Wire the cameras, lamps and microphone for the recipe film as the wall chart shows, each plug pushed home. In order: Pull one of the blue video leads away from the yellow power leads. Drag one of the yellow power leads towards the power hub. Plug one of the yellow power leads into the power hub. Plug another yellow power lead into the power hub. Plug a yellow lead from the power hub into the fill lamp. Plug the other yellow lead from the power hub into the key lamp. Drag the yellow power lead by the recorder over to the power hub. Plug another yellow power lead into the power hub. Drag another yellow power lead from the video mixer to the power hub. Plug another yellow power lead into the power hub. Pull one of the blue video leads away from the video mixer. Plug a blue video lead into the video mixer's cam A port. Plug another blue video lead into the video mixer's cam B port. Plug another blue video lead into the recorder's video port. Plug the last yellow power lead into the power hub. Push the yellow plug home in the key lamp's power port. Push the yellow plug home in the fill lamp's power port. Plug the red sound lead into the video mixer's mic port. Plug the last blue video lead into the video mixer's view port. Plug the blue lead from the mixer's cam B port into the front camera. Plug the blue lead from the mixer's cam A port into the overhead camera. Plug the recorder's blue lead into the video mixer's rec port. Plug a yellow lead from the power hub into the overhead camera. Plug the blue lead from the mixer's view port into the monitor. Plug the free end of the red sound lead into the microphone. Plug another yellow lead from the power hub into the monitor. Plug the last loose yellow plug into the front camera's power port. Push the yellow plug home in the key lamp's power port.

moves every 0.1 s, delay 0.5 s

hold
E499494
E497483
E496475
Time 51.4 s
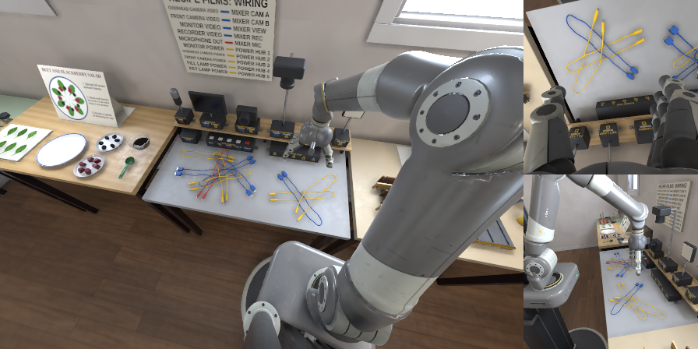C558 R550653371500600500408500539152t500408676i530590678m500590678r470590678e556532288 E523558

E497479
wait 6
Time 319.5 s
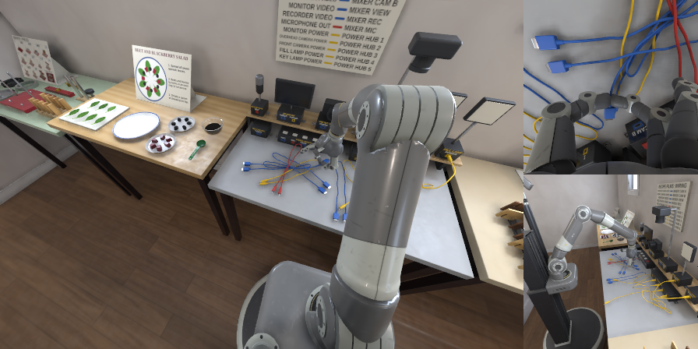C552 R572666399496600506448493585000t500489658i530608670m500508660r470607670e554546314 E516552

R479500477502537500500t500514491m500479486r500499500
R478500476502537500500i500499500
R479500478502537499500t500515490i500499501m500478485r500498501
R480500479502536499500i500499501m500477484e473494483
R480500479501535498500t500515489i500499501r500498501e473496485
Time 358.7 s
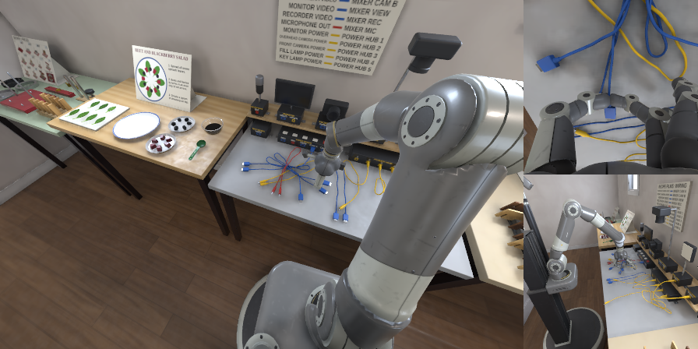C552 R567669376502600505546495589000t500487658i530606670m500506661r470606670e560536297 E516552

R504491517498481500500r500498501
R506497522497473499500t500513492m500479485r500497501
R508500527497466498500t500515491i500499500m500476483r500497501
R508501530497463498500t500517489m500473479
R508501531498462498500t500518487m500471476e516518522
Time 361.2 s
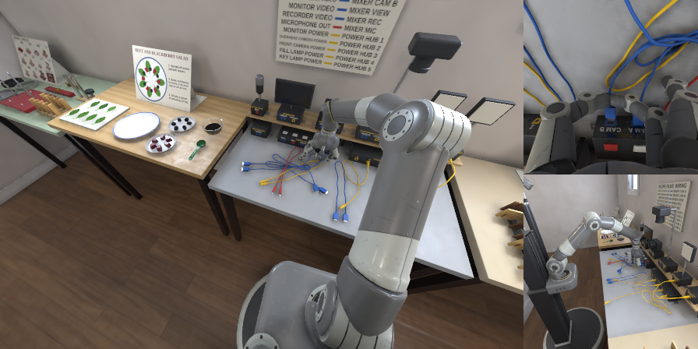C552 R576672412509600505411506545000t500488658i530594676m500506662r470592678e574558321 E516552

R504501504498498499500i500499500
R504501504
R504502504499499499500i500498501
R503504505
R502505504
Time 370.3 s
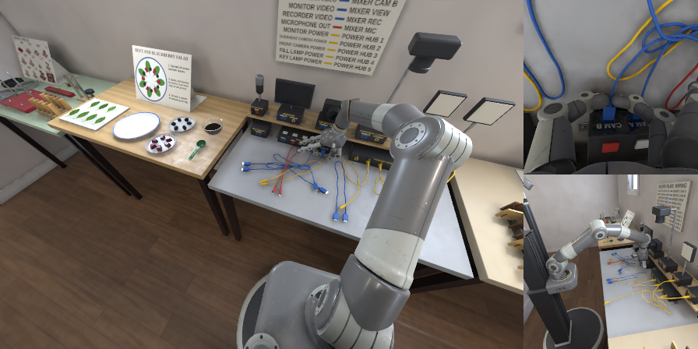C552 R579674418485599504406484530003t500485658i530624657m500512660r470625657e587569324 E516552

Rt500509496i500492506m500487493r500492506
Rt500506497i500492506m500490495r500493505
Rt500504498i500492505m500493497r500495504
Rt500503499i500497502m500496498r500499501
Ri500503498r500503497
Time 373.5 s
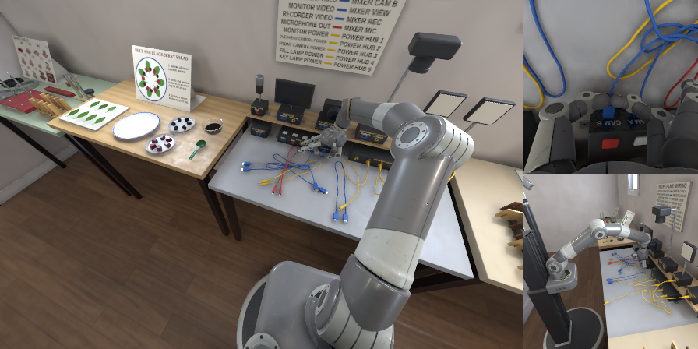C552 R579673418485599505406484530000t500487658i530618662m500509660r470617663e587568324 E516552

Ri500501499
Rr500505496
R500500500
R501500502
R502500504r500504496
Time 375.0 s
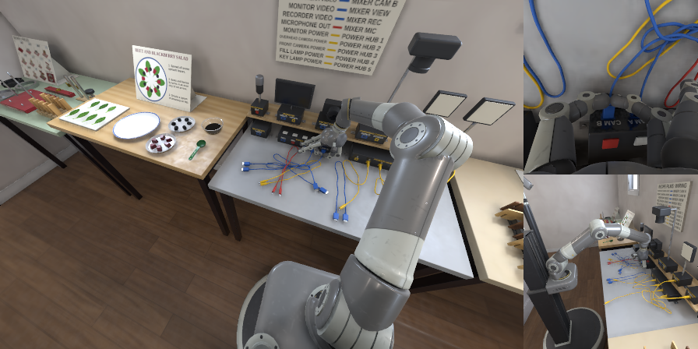C552 R579673419485599505406484531000t500487658i530617663m500509660r470615665e587568324 E516552

Rt500499500r500504496
R499497499r500504496
R499493498t500501501
R497487493
R495483485t500501500
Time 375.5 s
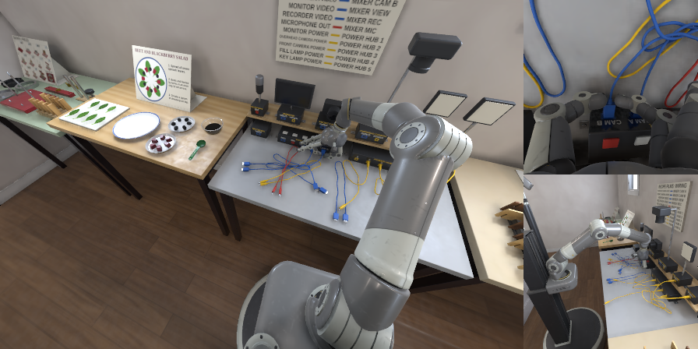C552 R579673419485599504406484530012t500481658i530624657m500517660r470621661e587568324 E516552

R493484480
R491491478
R492497482
R495499487
R497500493
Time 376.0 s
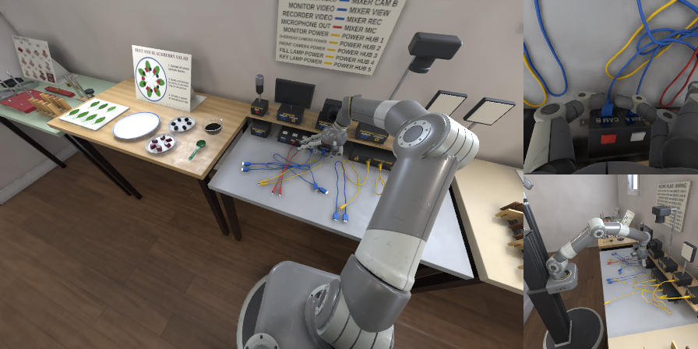C552 R578669416485599505406484530012t500481658i530625657m500517660r470621660e587566322 E516552

hold
hold
hold
hold
R500496499
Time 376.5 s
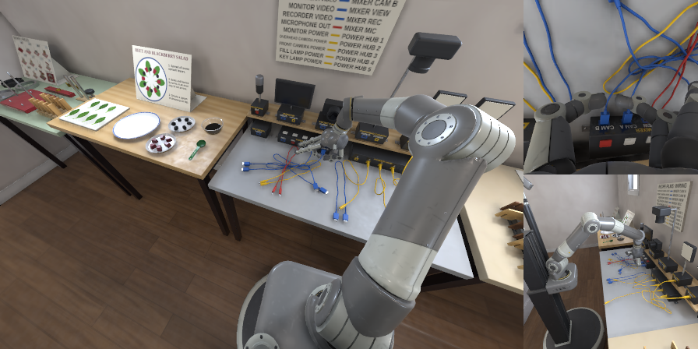C552 R575666407485599505406484530012t500481658i530625657m500517660r470621660e585557314 E516552

R499492499
R496489500500498500500
R491488501500494500500
R477490501500485499500
R462494501500476498500
R446498502500467498500
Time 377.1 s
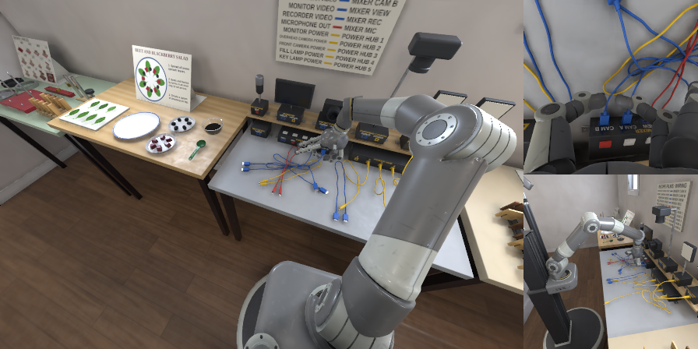C552 R574665407485599504406484530012t500481658i530625657m500517660r470621660e585556313 E516552

R435500502500460498500
R429500501500456497500
R426500501501455497500e474512522
R427500501502455498500e472514521
R428500501502455499500r500505496
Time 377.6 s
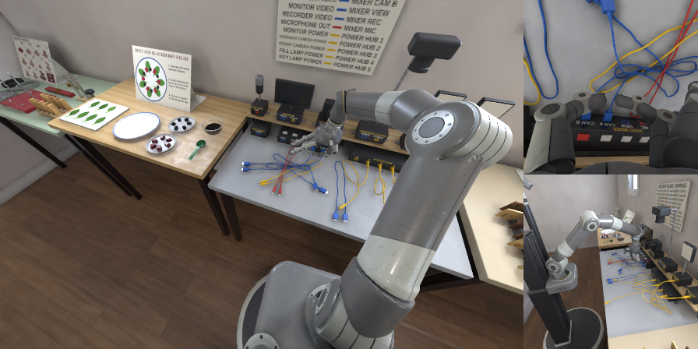C552 R564660407485599501401485508012t500481658i530625657m500517660r470621660e582555315 E516552

R428499501502456499500
R432500501502458499500
R444500500502465500500r500501499
R457500500502474500500
R475500500502484500500
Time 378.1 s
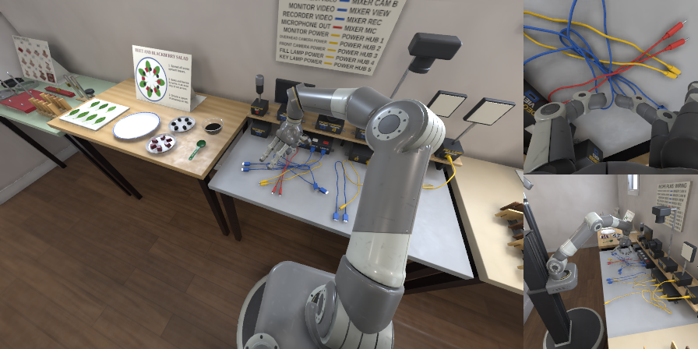C552 R526660408493600493428490432012t500481658i530625657m500517660r470621660e568561326 E516552

R488500500501493500500
R496499500501498501500
hold
R501500500
hold
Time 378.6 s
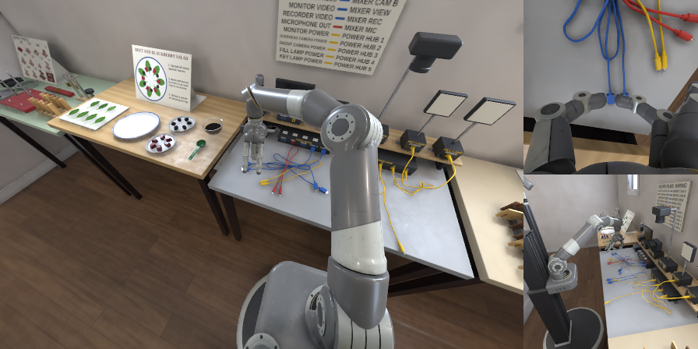C552 R492660408500600494491494401012t500481658i530625657m500517660r470625657e549568334 E516552

hold
hold
hold
hold
R501499500
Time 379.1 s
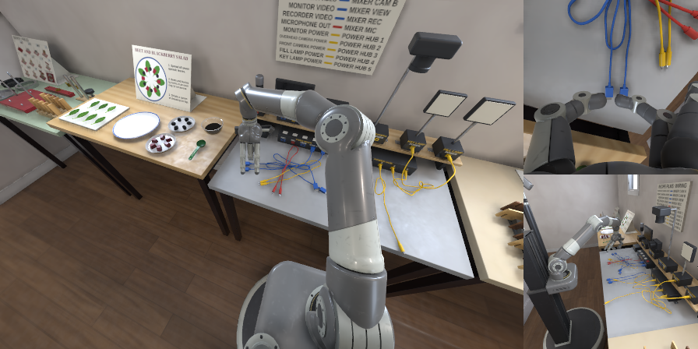C552 R489660408500600495498495400012t500481658i530625657m500517660r470625657e547569334 E516552

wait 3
R500502500
R500506500
R499513500
R499519499
R500523499
R501524499
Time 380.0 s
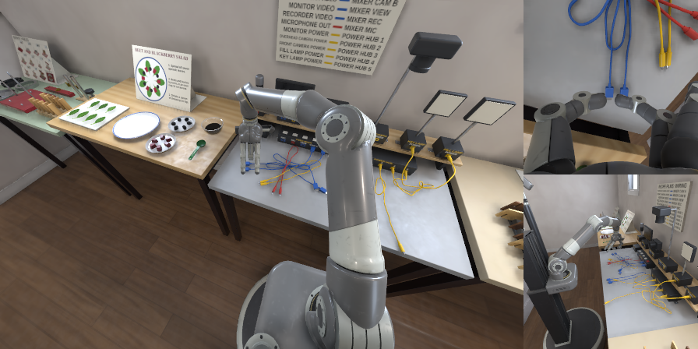C552 R489660408500600495498495400012t500481658i530625657m500517660r470625657e547568334 E516552

R500523499
R500521499
R500514500500500500500
R500507500
R500503500
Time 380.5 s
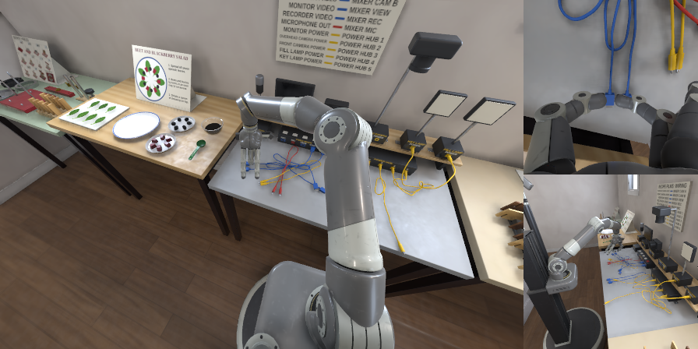C552 R489669408500600495498495400012t500481658i530625657m500517660r470625657e547571336 E516552

hold
Rt500504500m500496500
Rm500495500
Rt500504501m500495500
Rt500504501m500495500
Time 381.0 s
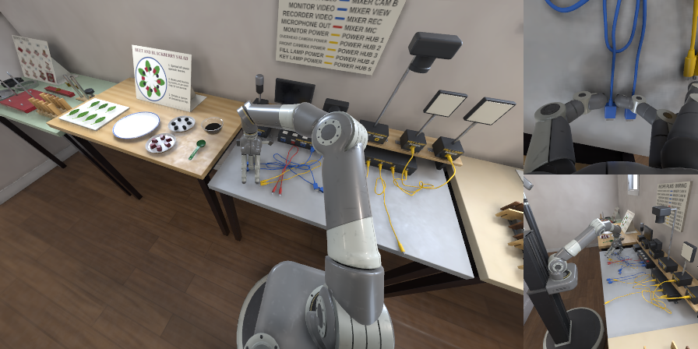C552 R489677408500600495498495400012t500481658i530625657m500517660r470625657e547575339 E516552

Rm500495500
Rt500503500m500495500
Rt500502498i500499501m500494497r500499501
Rt500503498i500497503r500497503
Ri500495504m500494496r500496503
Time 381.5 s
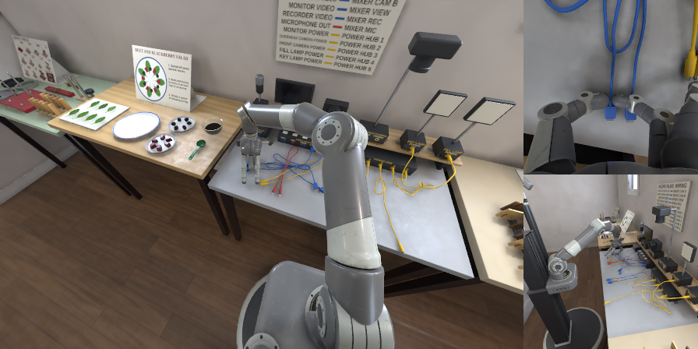C552 R489677408500600495498495400004t500485657i530625657m500512660r470625657e548575339 E516552

R500497500
R500492500i500498502
R500485500i500498502r500497502
R500482500i500497503r500496503e502494497
R500484500i500498501r500496504
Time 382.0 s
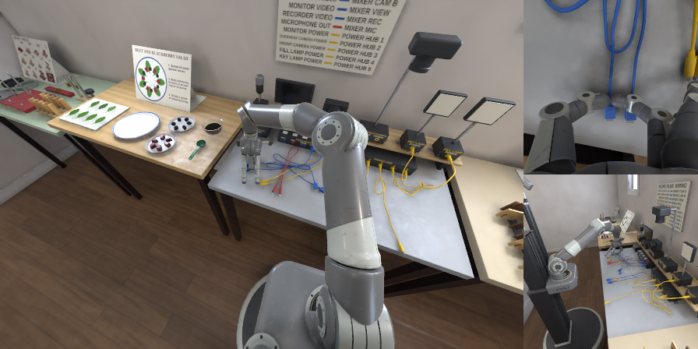C552 R489677408500600495498495400000t500487657i530623659m500509660r470623659e548575339 E516552

R500489500r500497503
R500495500r500497502
Rr500499500
Rr500499500
hold
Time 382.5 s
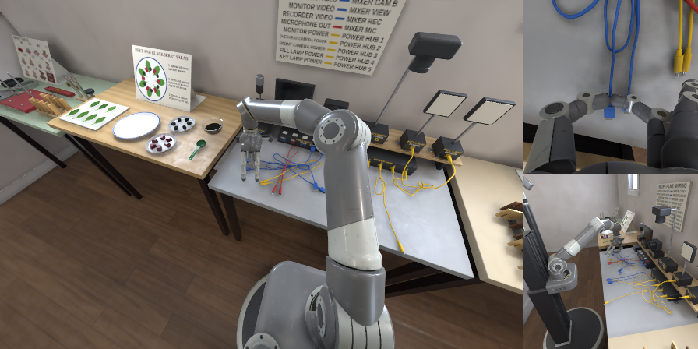C552 R489671408500600495498495400000t500487658i530619662m500509660r470618662e548573337 E516552

hold
R500500499 B501500500
R499500496 B503500500
R498499494 B506500500
R498499492 B508500500
R497500491 B510500500
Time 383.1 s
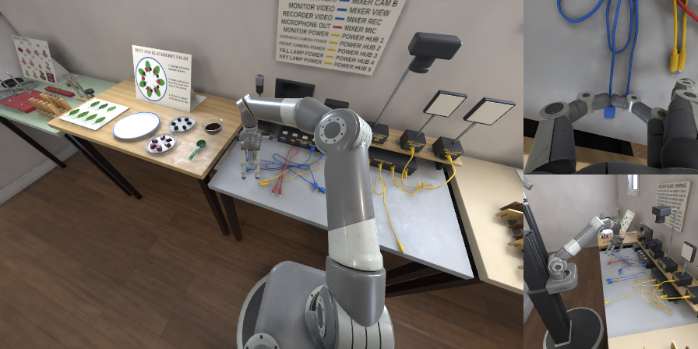C552 R489669408500600495498495400000t500487658i530613666m500509660r470615664e548572337 E516552

R497500489 B511500500
R497500488 B513500500
R496500486 B514500500
R496499486 B515500500
R496499485 B515500500
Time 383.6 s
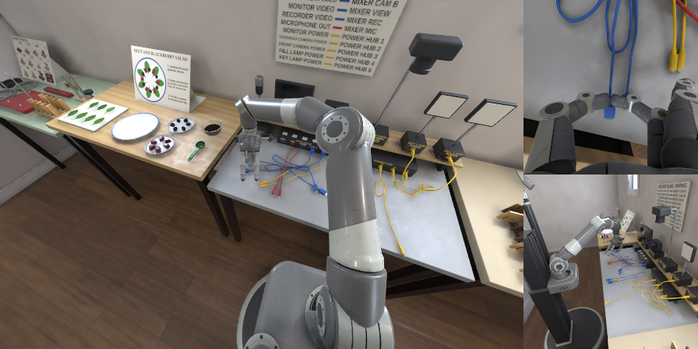C552 R488669405500600495498495400000t500487658i530613666m500509660r470615664e548571335 E516552

R496500486 B515500500
R496500486 B515500499
R496499487499500500500 B514500499
R497499488 B512500500
R497500489 B511500500
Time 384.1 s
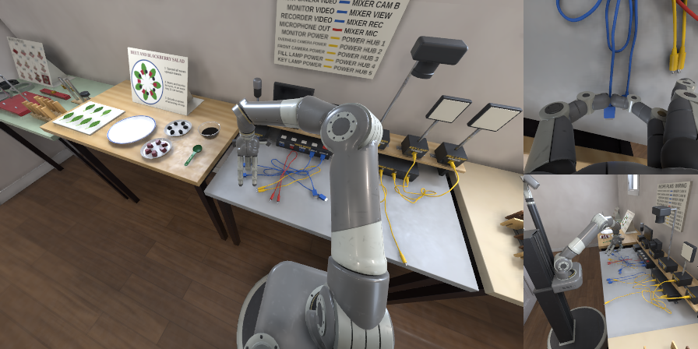C552 R486669397500600495498495400000t500487658i530613666m500509660r470615664e549567332 E516552

R497500491 B509500500
R499500493 B507500500
R499499495 B505500500
B503500500
R500500499
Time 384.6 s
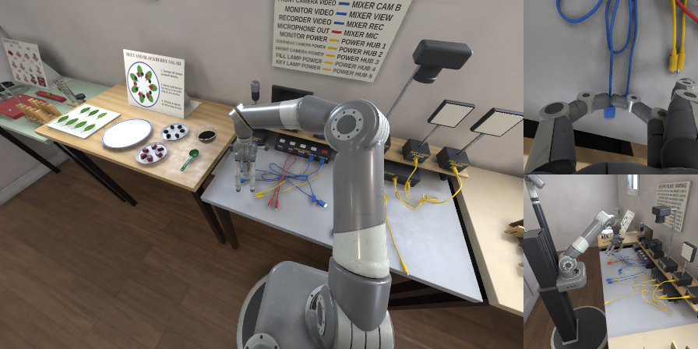C552 R484669390500600494498494400000t500487658i530613666m500509660r470615664e550563330 E516552

hold
hold
hold
R500494500
R500487500
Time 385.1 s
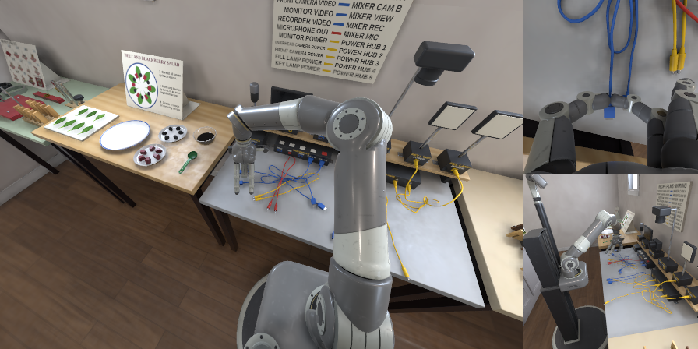C552 R483669387500600494498494400000t500487658i530613666m500509660r470615664e550562329 E516552

R500481501500502500500
R501479503500505500500
R502485508500512500500
R503493513500520500500
R504498519500528500500
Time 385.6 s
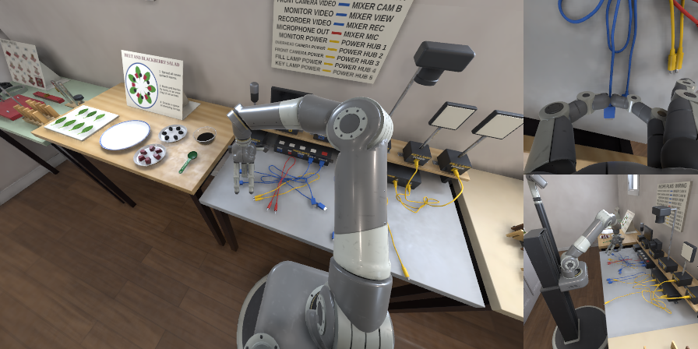C552 R483667387500600494498494400000t500487658i530613667m500509660r470615664e550561329 E516552

R505500523500535500500
R505500526500539500500i500506495r500501500
R506500527501541500500
R506500527501541500500i500507495r500501499
R506500527501542500500r500501499
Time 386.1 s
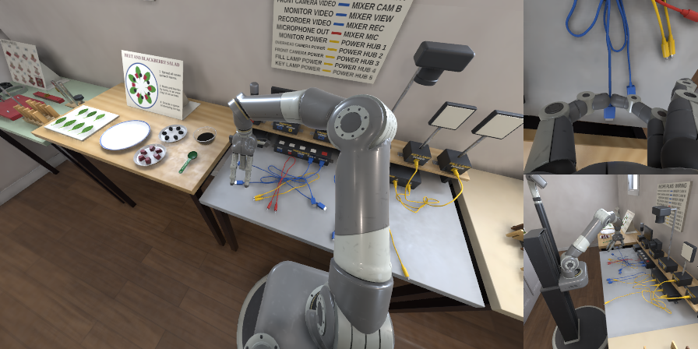C552 R484660392498600495474494404000t500487658i530613667m500509660r470615664e550559327 E516552

R506500527501542500500
R506500527501541500500
R505501526501539500500e493512508
R505505524501536500500
R504515519501529500500
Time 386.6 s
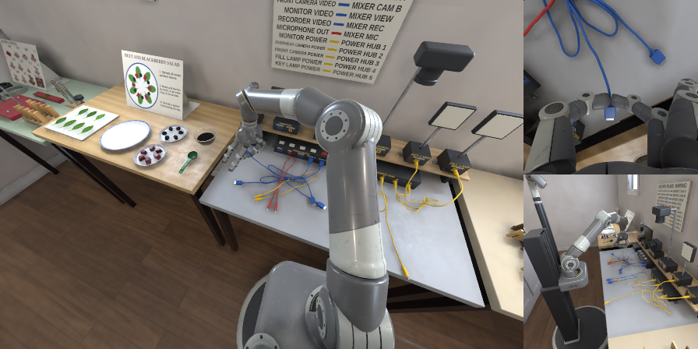C552 R487660407495600497414494450000t500487658i530616664m500509660r470616664e545563330 E516552

R503525513501520500500
R502526509501512500500
R502520507501505500500
R503512507501501500500
R503506508
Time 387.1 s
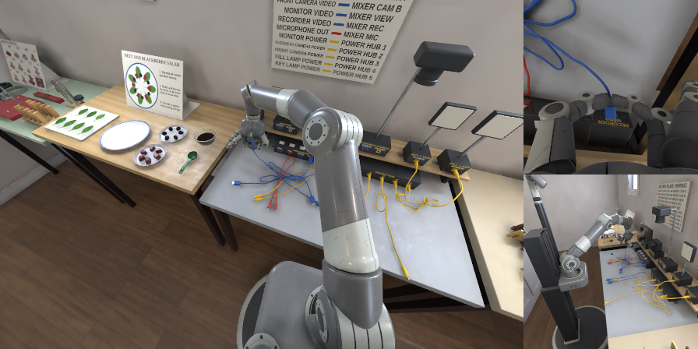C552 R490662421495600502403495523000t500487658i530620661m500509660r470617663e540569335 E516552

R502503506i500499500
R502501505i500499501r500499501
R502500504i500498502
R501500504i500496503r500498501
R502500505i500499500
